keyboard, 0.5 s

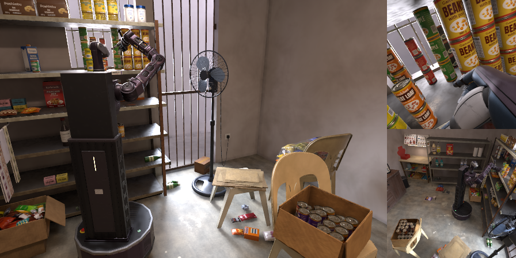R -574 -68 1782, -87 46 18, 21 0 98, 60, tips 12 -11 103, 13 88 104, 5 37 65, -8 34 55, -18 33 50. Base. Camera 1348, 0 30 95, 100 1 0

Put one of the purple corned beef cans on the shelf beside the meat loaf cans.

> d8 s17 x19 thumb 0 12 1 index -1 -15 1
